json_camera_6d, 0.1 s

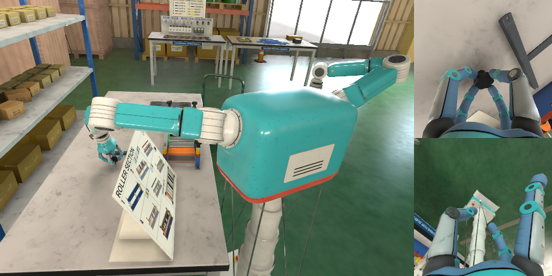R 518 -132 1345, -7 87 50, 34 49 -80, 32, tips 0 -23 123, 92 0 112, 0 23 123, -94 0 111. L -424 97 1198, 9 73 68, -20 -65 73, 30, tips 0 23 122, 21 0 121, 0 -20 121, -22 0 122. Base. Camera 1586, 6 -87 -49
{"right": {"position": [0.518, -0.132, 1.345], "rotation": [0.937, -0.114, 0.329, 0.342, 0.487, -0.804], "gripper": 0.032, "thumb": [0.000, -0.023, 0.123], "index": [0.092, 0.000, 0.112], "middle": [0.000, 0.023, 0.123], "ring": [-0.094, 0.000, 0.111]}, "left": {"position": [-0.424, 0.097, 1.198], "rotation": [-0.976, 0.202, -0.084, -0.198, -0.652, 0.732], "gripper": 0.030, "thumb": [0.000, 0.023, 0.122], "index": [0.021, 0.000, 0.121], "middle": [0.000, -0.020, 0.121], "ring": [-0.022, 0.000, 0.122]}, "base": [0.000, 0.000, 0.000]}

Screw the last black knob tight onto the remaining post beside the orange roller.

{"right": {"position": [0.518, -0.132, 1.345], "rotation": [0.937, -0.114, 0.329, 0.342, 0.487, -0.804], "gripper": 0.032, "thumb": [0.000, -0.022, 0.123], "index": [0.096, 0.000, 0.108], "middle": [0.000, 0.023, 0.123], "ring": [-0.097, 0.000, 0.108]}, "left": {"position": [-0.425, 0.106, 1.204], "rotation": [-0.976, 0.203, -0.084, -0.198, -0.651, 0.732], "gripper": 0.015, "thumb": [0.000, 0.018, 0.120], "index": [0.014, 0.001, 0.118], "middle": [0.000, -0.016, 0.120], "ring": [-0.014, 0.001, 0.119]}, "base": [0.000, 0.000, 0.000]}
